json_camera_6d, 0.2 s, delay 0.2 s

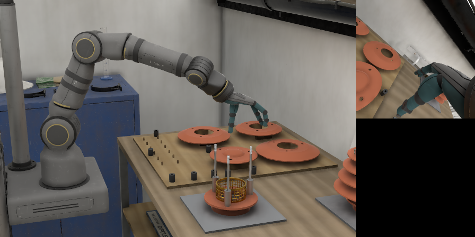R 194 21 1561, 19 93 31, 97 -22 7, 81, tips 12 -10 103, 19 85 106, 6 89 105. Base. Camera 628, -1 -96 -28
{"arm": {"position": [0.194, 0.021, 1.561], "rotation": [-0.132, -0.290, 0.948, 0.973, -0.221, 0.068], "gripper": 0.081, "thumb": [0.012, -0.010, 0.103], "index": [0.019, 0.085, 0.106], "middle": [0.006, 0.089, 0.105]}, "base": [0.000, 0.000, 0.000]}

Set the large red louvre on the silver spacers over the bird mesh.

{"arm": {"position": [0.247, 0.038, 1.678], "rotation": [-0.095, -0.285, 0.954, 0.979, -0.199, 0.038], "gripper": 0.081, "thumb": [0.012, -0.009, 0.103], "index": [0.020, 0.088, 0.105], "middle": [0.006, 0.089, 0.105]}, "base": [0.000, 0.000, 0.000]}
